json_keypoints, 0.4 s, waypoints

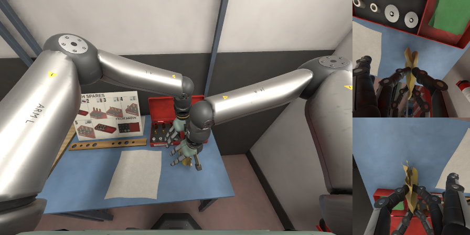R 409 -59 140, 16 5 -99, -27 96 1, 0, tips 0 -12 146, 23 84 143, 0 5 148, -23 78 145. L 490 -36 151, -16 -4 -99, 27 -96 0, 0, tips 0 10 145, 23 -88 140, 0 -7 148, -23 -88 140. Base. Head 0 45. Camera 137 -1 669, 70 0 -71, 0 -100 0
{"right": {"points": [390.1, -65.3, 258.4, 412.1, -68.7, 140.1, 406.6, -49.4, 140.2], "thumb": [0.0, -12.4, 146.2], "index": [23.0, 84.3, 142.9], "middle": [0.0, 5.4, 148.3], "ring": [-23.0, 77.9, 145.4]}, "left": {"points": [508.8, -31.0, 269.3, 492.6, -45.8, 150.9, 487.3, -26.5, 150.9], "thumb": [0.0, 10.3, 145.3], "index": [23.0, -87.7, 140.2], "middle": [0.0, -7.1, 147.9], "ring": [-23.0, -87.8, 139.6]}, "base": [0.0, 0.0, 0.000], "head": [0.000, 0.785]}

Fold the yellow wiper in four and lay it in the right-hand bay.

{"right": {"points": [395.3, -77.3, 265.7, 417.3, -77.8, 147.3, 409.3, -59.1, 147.4], "thumb": [0.0, -0.5, 141.3], "index": [23.0, 88.2, 140.1], "middle": [0.0, -12.8, 139.6], "ring": [-23.0, 78.7, 144.6]}, "left": {"points": [508.4, -26.9, 277.1, 494.0, -43.7, 158.7, 486.1, -25.3, 158.8], "thumb": [0.0, 4.4, 143.0], "index": [23.0, -87.3, 140.7], "middle": [0.0, 3.1, 143.4], "ring": [-23.0, -87.7, 139.6]}, "base": [-0.1, 0.0, 0.000]}
